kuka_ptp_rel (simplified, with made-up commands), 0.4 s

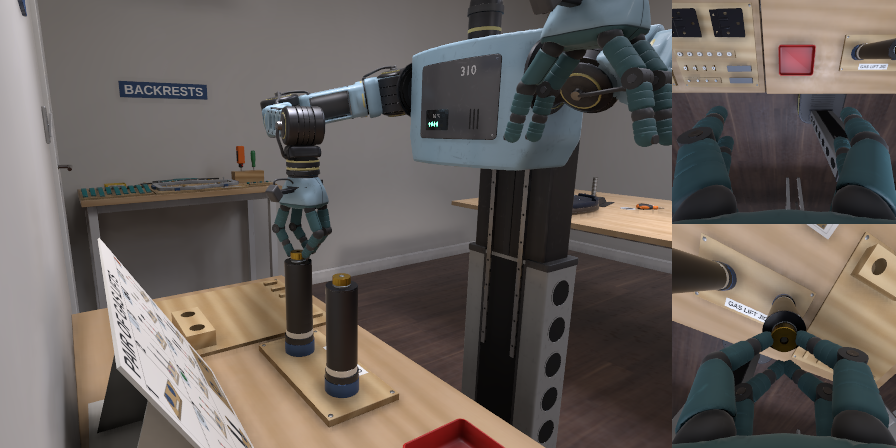R joints 78 35 -91 112 78 -87 141, 402 -80 199, 0 -1 -100, 44 -90 1, 19, tips 18 -17 129, 19 18 130, -19 5 130, -19 -4 130. L joints -38 86 67 126 106 -115 127, 321 371 412, 0 0 -100, 0 -100 0, 112, tips 19 66 131, 19 -66 131, -19 -66 131, -19 66 131. Torso joints 775. Base. Camera 758 632 416, -50 -84 -21, -86 51 0

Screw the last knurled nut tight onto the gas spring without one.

R: PTP_REL {A1 -0.36, A2 -0.38, A3 0.37, A4 -0.13, A5 -0.12, A6 0.09, A7 10.70}
R: GRIP(4.1)
